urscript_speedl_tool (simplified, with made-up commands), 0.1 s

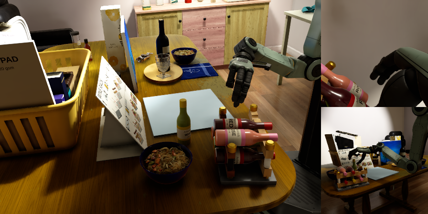R 229 454 867, -34 76 -56, -15 -63 -77, 64, tips 20 15 149, 31 98 150, 8 98 150, -13 48 79. Base. Camera 666, -3 47 88, 100 6 0

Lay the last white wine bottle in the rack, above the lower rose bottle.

speedl(in_tool([-0.107, -0.059, -0.030, -0.02, 0.46, 0.57]), a=5)
rq_move(109)
set_thumb([0.000, 0.000, 0.000])
set_index([0.000, 0.000, 0.000])
set_middle([0.000, 0.000, 0.000])
set_ring([0.000, 0.000, 0.000])
set_base([0.000, 0.000, 0.00])
